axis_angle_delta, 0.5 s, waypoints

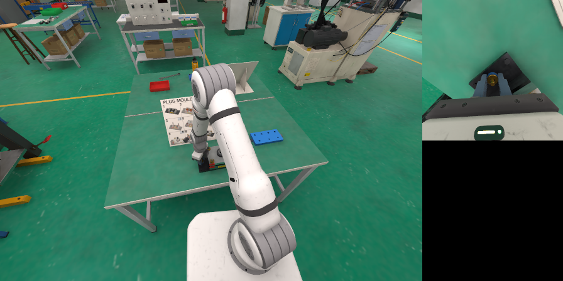R 498 161 831, 0 0 -100, 88 -47 0, 24. Base. Camera 0 144 1601, 64 -5 -76, -8 -100 0

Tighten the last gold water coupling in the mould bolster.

position: 0.0 0.0 -0.1; rotation: 0.00 -0.01 -1.00 29.6; gripper: 0.0
